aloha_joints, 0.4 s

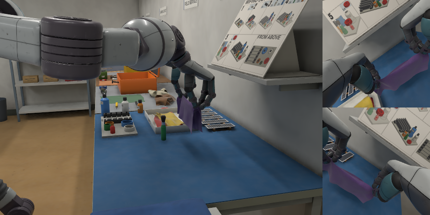R joints 104 42 -85 100 51 -68 59, 814 -114 202, 0 1 -100, 100 9 0, 0, tips 21 47 152, 30 65 154, 6 65 154. L joints 92 36 -69 101 42 -81 59, 804 76 200, 0 0 -100, -100 2 0, 0, tips 22 -47 152, 30 -67 155, 6 -68 154. Torso joints 469. Base. Camera 512 -1118 455, 16 96 -25, 99 -17 -2
[1.610, 0.624, -1.206, 1.767, 0.740, -1.417, 1.031, 0.00, 0.022, -0.047, 0.152, 0.030, -0.067, 0.155, 0.006, -0.068, 0.154, 1.816, 0.730, -1.477, 1.752, 0.896, -1.194, 1.031, 0.00, 0.021, 0.047, 0.152, 0.030, 0.065, 0.154, 0.006, 0.065, 0.154, 0.469, 0.000, 0.000, 0.000]

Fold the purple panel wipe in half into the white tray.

[1.589, 0.742, -1.182, 1.797, 0.784, -1.358, 0.968, 0.00, 0.023, -0.053, 0.150, 0.030, -0.062, 0.153, 0.006, -0.067, 0.153, 1.819, 0.618, -1.486, 1.731, 0.859, -1.248, 1.110, 0.00, 0.022, 0.052, 0.150, 0.030, 0.061, 0.152, 0.006, 0.065, 0.153, 0.469, 0.000, 0.000, 0.000]
